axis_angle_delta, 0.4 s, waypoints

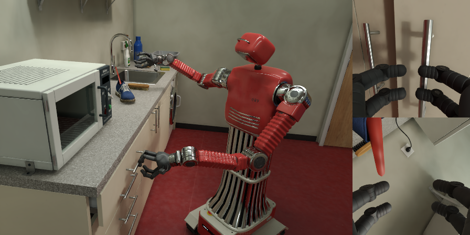R 382 -727 380, 99 -16 -1, 13 76 64, 60, tips 18 -38 139, 18 38 139, -18 38 139, -18 -39 139. L 727 -79 18, 66 -67 -34, 24 -24 94, 14, tips 18 16 131, 18 -14 131, -18 -15 131, -18 14 131. Camera 1223 784 662, -58 -72 -37, -79 61 5

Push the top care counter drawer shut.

right position: 0.1 0.0 0.0; gripper: 6.0; thumb: 0.0 0.0 0.0; index: 0.0 0.0 0.0; middle: 0.0 0.0 0.0; ring: 0.0 0.1 -0.1
left position: 2.6 -2.6 0.0; rotation: 0.78 0.62 0.10 0.1; gripper: 1.3; thumb: 0.0 -0.2 0.0; index: 0.0 0.0 0.0; middle: 0.0 0.0 0.0; ring: 0.0 0.0 0.0
